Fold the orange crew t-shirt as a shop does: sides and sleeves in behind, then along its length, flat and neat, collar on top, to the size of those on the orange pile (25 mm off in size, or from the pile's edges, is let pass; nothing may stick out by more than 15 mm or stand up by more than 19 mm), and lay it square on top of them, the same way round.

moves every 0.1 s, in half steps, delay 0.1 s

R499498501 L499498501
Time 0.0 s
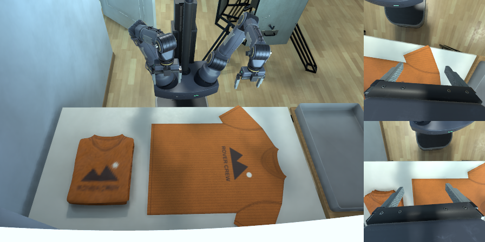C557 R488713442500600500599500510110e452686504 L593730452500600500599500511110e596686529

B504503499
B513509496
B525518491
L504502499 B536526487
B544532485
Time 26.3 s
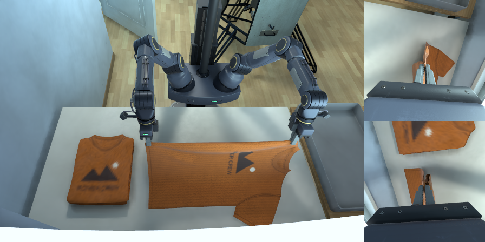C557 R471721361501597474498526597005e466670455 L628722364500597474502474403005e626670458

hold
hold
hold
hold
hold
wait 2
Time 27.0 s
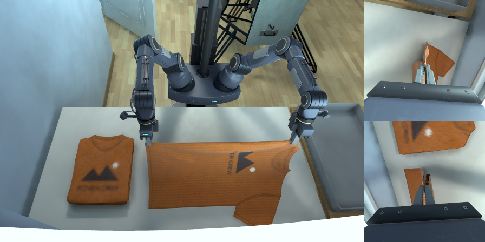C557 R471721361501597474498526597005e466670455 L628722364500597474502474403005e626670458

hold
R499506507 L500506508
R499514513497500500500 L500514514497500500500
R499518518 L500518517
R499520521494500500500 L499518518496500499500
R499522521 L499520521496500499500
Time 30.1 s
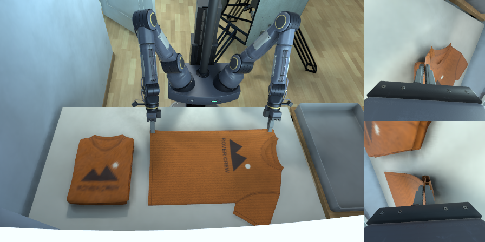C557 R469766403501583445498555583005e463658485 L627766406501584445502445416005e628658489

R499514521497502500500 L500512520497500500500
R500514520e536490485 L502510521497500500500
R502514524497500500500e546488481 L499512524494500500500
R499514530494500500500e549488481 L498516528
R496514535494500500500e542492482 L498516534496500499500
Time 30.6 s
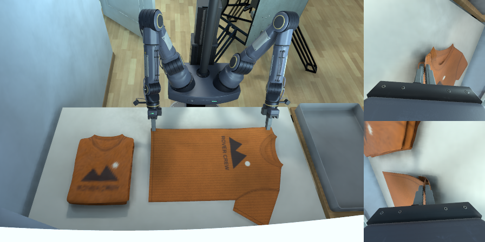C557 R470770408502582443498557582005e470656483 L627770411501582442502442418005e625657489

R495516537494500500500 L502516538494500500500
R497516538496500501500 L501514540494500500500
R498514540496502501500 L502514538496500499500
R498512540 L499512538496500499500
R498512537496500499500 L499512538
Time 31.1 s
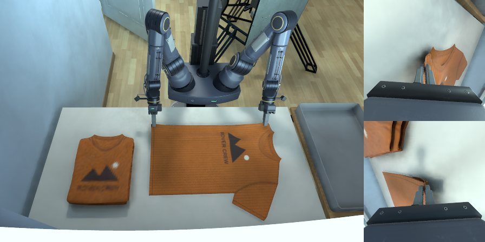C557 R469774418501579439498561579005e478655480 L627774421501579439501439421005e622656488

R498512537 L499512538497500500500
R499510538497500500500 L499510535497500500500
R499508535497500500500 L501508534497500500500
R499506533497500500500 L501506531497500500500e497500497
R499506530 L499506530
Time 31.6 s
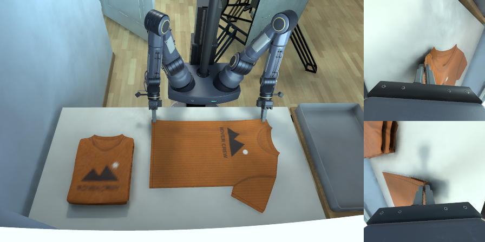C557 R469777426502577437498563577005e477655478 L627777430501578437502437422005e623656488

R499504527 L498504528497500500500
R500504523497500500500 L499502524
R500502514 L500502514
hold
hold
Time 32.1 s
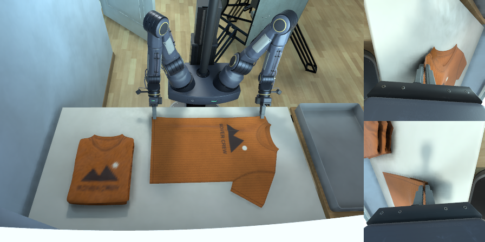C557 R469778431501576436498565576005e476656476 L626778435501577436502436423005e623657487

hold
hold
R500496503500500500521 L500494503500500500521
R499494504e500494517 L500492503
R499494504e514496503
Re531498480 L500496503
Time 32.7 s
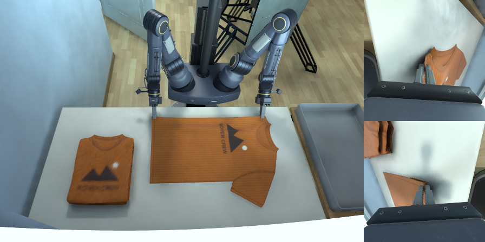C557 R469777432502576436498564576005e476655478 L626778435501577436502436423007e623656489

Re543502464
Re547506457
Re551510452
R500498500500500500504e554512452 L500500500500500500504
R500498503e540508472 L500500503
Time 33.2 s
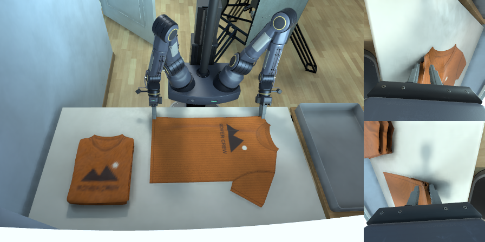C557 R469777432501577436498564577030e486656470 L626777435501577436502436423030e623656491

R500498506503500500500e518498498 L500498506503500500500
R499498510506500500500e505492518 L499496510506500500500
R499498510508500500500e503488525 L499496510508500500500
R502500516514500500500 L500500514513500501500
R500500520517500500500 L500500520517500500500
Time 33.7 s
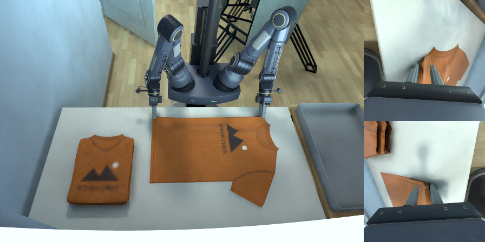C557 R469777433502580440498560580030e492656469 L626777437501580440502440420030e623656494

R502494524520500500500e501480562 L500494523520500500500
R499486521518500501504e507482571 L499484521518500501504
R497474511518500501500e537488557 L502474513518500501500
R496464501518500501500e583498527 L499464504518500501500
R499462499516500501500e609510496 L499462499517500500500
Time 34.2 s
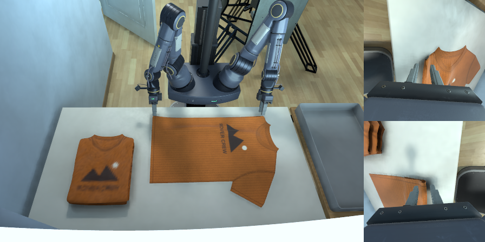C557 R469773437501589454498546589030e495652484 L626774441501589454502454411030e625656510

R500478503511502500500e575510489 L500476500
R500494503
R499500501
hold
hold
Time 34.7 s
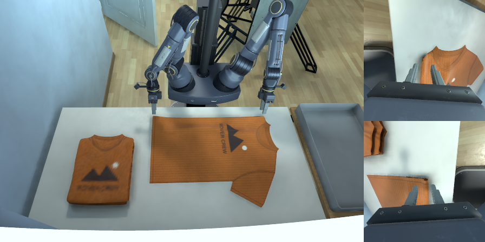C557 R469769437501591460499540591034e509653484 L626770441501591459502459409034e627658518

hold
R501496484503498500500 L498496484504500501503
R501492467506498500504 L499492469507500501505
R499490452508500500500 L500490453508500500500
R499490446510500501507 L502488449510500498500
R500490442511500500500 L500490445511500500500
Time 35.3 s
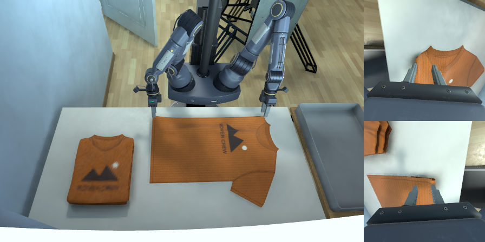C557 R469768430501593464498536593034e513655479 L626768434501593464502464407039e627657510

R502490438511500500507 L502490441511500500505
R501492432511500500500 L502492435511500500500
R501494429513500501500 L500494431513500501500
R500496425514500500500 L500496428513500501500
R501496424513500498503 L501496426513500501503
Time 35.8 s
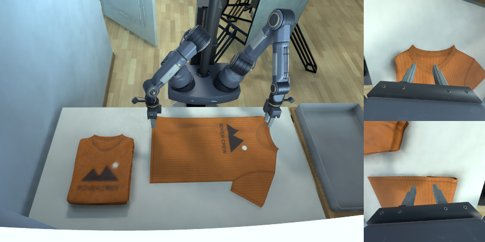C557 R470766412500597475498525597044e523664464 L627766417500597475503475403044e619655489

R501498424511500500500 L501498426514500500500
R501502421513500501500 L500502425514500500500
R500506419514500500500 L500506422514502500500
R500510419513500498503 L500510422513500501503
R501514421511500500500 L500514425511500500500
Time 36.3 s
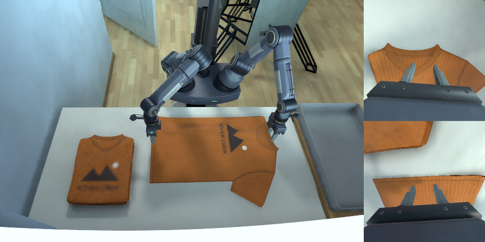C557 R470767391500599488498512599050e524676447 L628767396500599488502488401050e613660467

R503516425511500500500 L500516428511500500500e480548420
R501518432510500501500 L500518434510500498500
R500520439508500500500 L500520442508500500500
R500524448506500500500 L500522450506500500500
R501526456503500500500 L501524459503500500500
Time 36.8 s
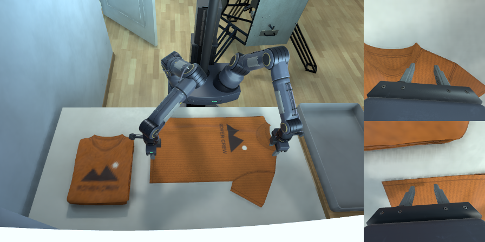C557 R471772372500600498498502600050e520690433 L628772378500600498502498400050e609673447

R501530465503500500500 L499530466503500500500
R499530472 L501532473
R500528483 L500528486
R499520496 L500518497
R499514501 L500512503
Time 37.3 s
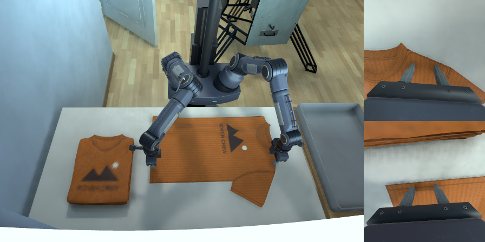C557 R471780365500600500498500600050e515700426 L628780371500600500502500400050e609682437

R500510503 L501510501500500500500
R500506503 L500506500
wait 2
L500504503
hold
R500502503500500500496 L500504503500500500496
hold
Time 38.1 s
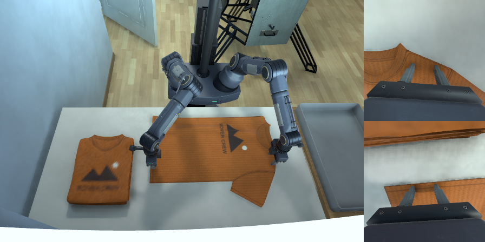C557 R471781365500600500498500600050e515701426 L628782371500600500502500400050e610683437

hold
hold
hold
hold
R499502501501500499496 L500502503500500500496
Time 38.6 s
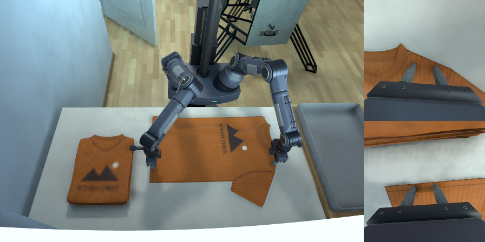C557 R471781365500600500498500600046e516701426 L628782371500600500502500400046e610683437

hold
R500502503500500500500
R500502503
hold
R500502503500500500496 L500502503500500500496
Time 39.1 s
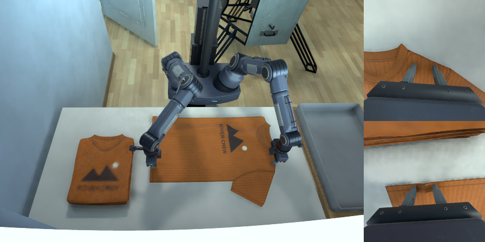C557 R471781365500600500498500600042e515701426 L628782371500600500502500400042e610683437

hold
hold
R499502501500500500496 L499502501499500499496
hold
hold
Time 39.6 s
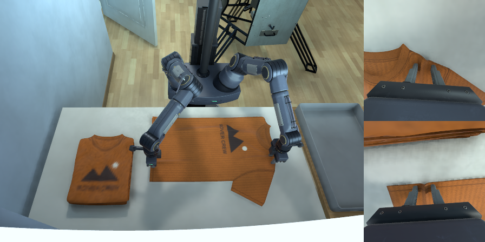C557 R471781365500600500498500600034e515701426 L628782371500600500502500400034e610683437

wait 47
R500502503500500500496 L500502503500500500495
hold
hold
hold
hold
hold
hold
hold
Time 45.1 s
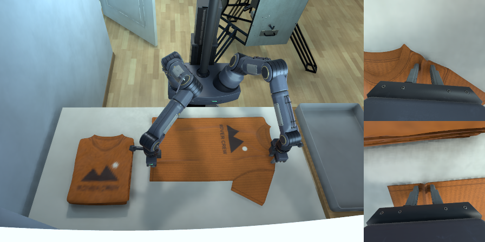C557 R471781365500600500498500600030e515701426 L628781371500600500502500400029e610683437

R499502501500500500495 L500502503500500500496
hold
hold
R500502503500500500497 L499502501500500500496
R500502503500500500497
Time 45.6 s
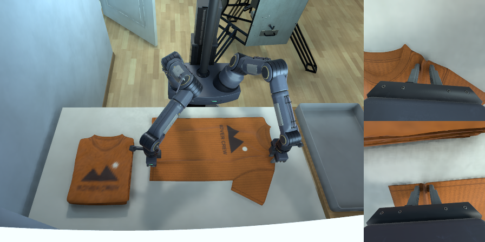C557 R471781365500600500498500600025e515701426 L628781371500600500502500400025e610683437

R499502501500500500497
L500502503
R500502503500500500490
R500502503500500500490
R499502504500500500490
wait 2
R499502501
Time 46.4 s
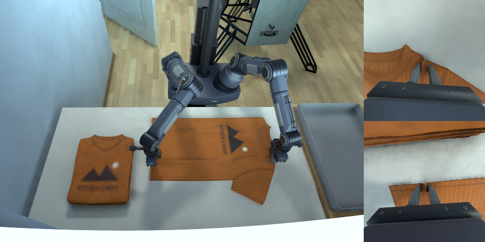C557 R471781365500600500498500600016e515701426 L628781371500600500502500400022e610683437

R499502501500500500509
hold
R500502503500500500496 L500502503500500500496
hold
hold
hold
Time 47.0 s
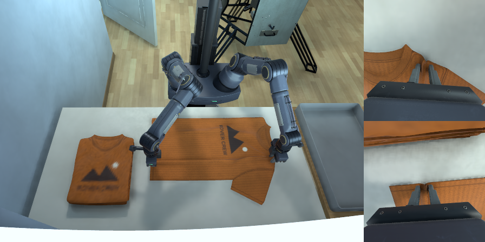C557 R471781365500600500498500600021e515701426 L628781371500600500502500400019e610683437

hold
hold
R500502503500500500496 L500502503501500499496
hold
hold
R499502504501500499493 L500502503500500500493
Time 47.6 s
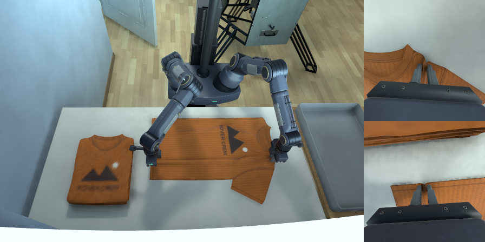C557 R471781365500600500498500600014e516701426 L628781371500600500502500400014e610683437

R499502504501500499493 L500502503500500500493
R499502501500500500495
hold
hold
hold
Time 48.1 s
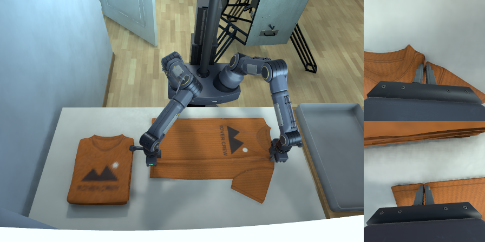C557 R471781365500600500498500600004e515701426 L628781371500600500502500400007e610683437

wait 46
R499484504497500500500 L500484500497500500500
R499464504 L499466499494500500500
R499446504494498500500 L500446497494500500500
R499438504492498500500 L500438497494500500500
R500434506492500500500 L501434496493500499500
R500436506494500500500 L500436497493500499500e493476521
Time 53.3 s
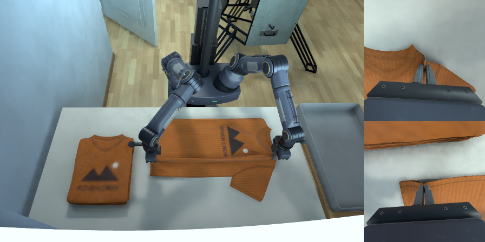C557 R471772365500600496498504600004e516695429 L628772370500600497502497400007e610679441

R500444503494500500500 L500444497494500500500e492480517
R499454501494500500500 L500452497494500500500
R497472503 L500472500
hold
hold
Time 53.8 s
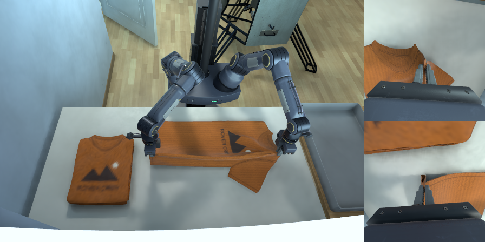C557 R471759366500600491498509600004e516688433 L628759369500600491502491400007e609673446

R501500501
hold
L499498501
hold
hold
